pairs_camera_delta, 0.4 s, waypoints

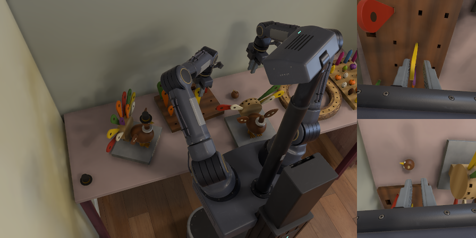R 351 -239 1574, -12 64 75, 41 72 -55, 16. L 101 -131 1600, -13 65 75, 42 72 -55, 24. Base. Camera 1318, 0 -61 -79

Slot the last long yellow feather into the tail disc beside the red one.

R: position x=+0 y=+0 z=+0 rotation rx=-0.5 ry=-0.2 rz=+0.6 | L: position x=+0 y=+0 z=+0 grip=-24 | base forward=+0 left=+0 turn_left=+0.0
